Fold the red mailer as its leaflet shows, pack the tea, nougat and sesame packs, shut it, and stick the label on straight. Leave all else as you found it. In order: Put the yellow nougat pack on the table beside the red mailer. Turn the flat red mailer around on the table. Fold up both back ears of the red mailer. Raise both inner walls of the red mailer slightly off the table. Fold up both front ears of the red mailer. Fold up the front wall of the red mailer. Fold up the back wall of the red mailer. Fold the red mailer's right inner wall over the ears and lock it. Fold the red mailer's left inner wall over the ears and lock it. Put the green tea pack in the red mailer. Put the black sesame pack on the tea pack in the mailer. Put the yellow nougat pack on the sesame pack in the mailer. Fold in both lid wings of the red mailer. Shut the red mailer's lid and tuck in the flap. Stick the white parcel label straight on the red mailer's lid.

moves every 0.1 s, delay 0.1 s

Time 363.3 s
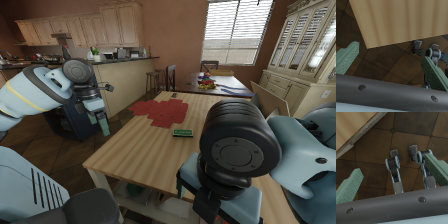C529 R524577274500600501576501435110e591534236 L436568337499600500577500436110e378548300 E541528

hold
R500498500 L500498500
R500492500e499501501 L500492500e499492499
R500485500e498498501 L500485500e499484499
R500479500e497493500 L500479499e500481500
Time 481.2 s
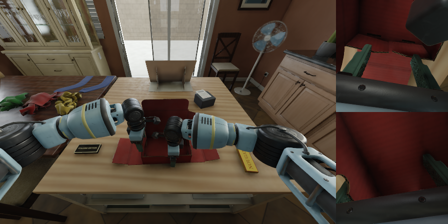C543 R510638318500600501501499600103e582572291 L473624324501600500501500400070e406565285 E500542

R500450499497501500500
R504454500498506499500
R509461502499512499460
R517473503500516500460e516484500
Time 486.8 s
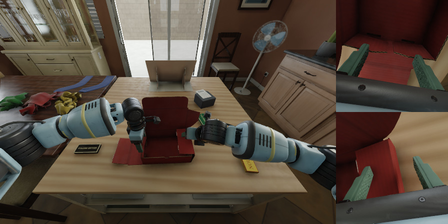C543 R532619335481582554598520504072e614576276 L473623324500600499501499400078e406564285 E500542

R490508501
R490506501500500500484
R489504501
R491505501500500499490
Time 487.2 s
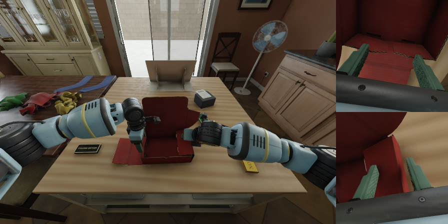C543 R529621335481582554598521504043e612577277 L473623324501600499501499400078e406564285 E500542

R495509501500499495500e490499507
R499515501499499491487
R502518501499500489500
R500520501499499490493
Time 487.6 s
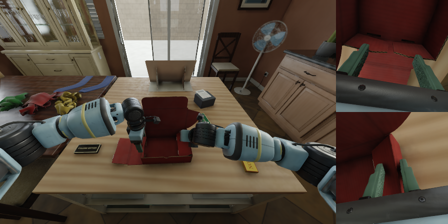C543 R528624335489583555599511503022e606577280 L472623324500600499501499400078e406565285 E500542

R502520501499499492500
R502523501499499495491
R503523500498500497500
R502522500
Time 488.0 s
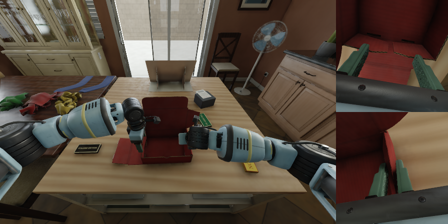C543 R529627335498583556600500504013e604578281 L473623324500600499501499400078e406565286 E500542

R502519501
R503517501
R503516500499500499497
R503517499
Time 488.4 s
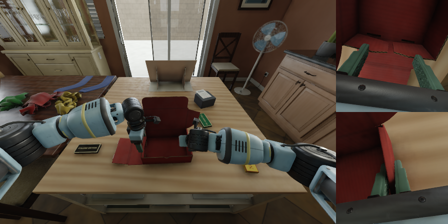C543 R530631335497583555600500504010e605579280 L473623324501600499501499400078e406565285 E500542

R503520498
R504521497
R504521497
R505522496
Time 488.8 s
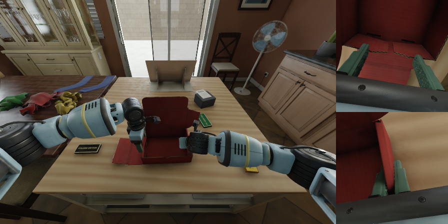C543 R530634335497583556600500505009e605581279 L473623324501600499501499400078e406565285 E500542

R505524496e499505497
R506527495
hold
hold
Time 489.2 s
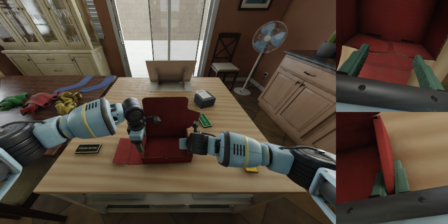C543 R530636335497584554600501505010e605581280 L473623324501600499501499400078e406565285 E500542

hold
hold
hold
R505519497 L503515499
R504516496 L506513499
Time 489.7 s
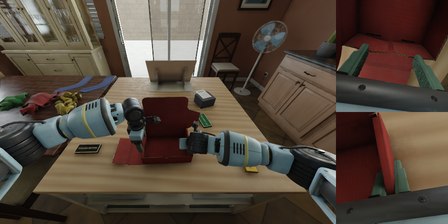C543 R530636334497585553600501505009e605581280 L473623324501600499501499400078e407565285 E500542

R503513496 L505503497499499500500
R502510496 L500492496499496500460
R502510496502501499500 L493483496499490500460
L488480498500485500460
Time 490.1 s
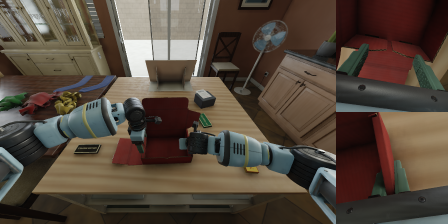C543 R530636333497585553600500505009e605581279 L474621322500600498505498400065e406563284 E500542

L483486499500482500460
L479492499500482500460
L478495500500482500471
L478497500499481500500e484495491
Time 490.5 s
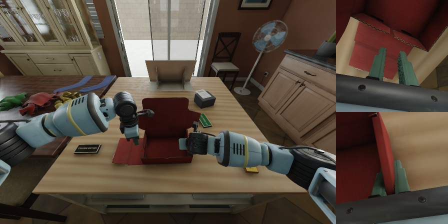C543 R530636333498585553600500504009e605581279 L466615322501600499531499405007e399562281 E500542

L478498499499481500500
L477499500500482501500
L477501501500482501500
L477502502500482500500
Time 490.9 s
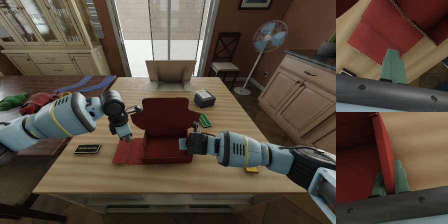C543 R530636333498585553600500504009e605581279 L456614321501600499557499418000e392561276 E500542

L478503503500482500500
L478505504500482500500
L479508506500482500500
L480510507500482501500
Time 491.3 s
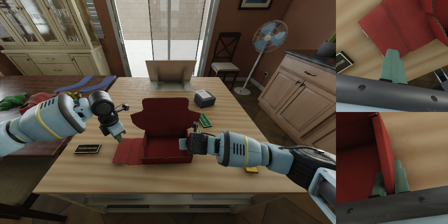C543 R530636333498585553600500504009e605581279 L447615322501600499575499434000e388561273 E500542

L482511509500482501500
L483512509500482500500
L483513510500482500500
L484514510500482500500e497502497
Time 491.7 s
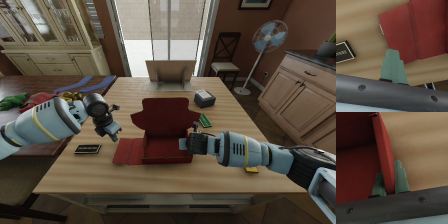C543 R530636333498585553600500504009e605581279 L439619326501600500590499456000e385563270 E500542

L486517508500482500500
L488518507500482500500
L490520506500481500500
L493522505500482500500
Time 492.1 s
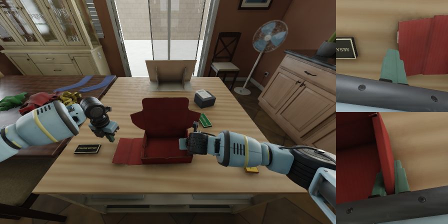C543 R530636333498585553600500504009e605581279 L432626329501600500598499483000e384564269 E500542

L496525502500487501500
L498525501500492501500
L500521501
L501515501
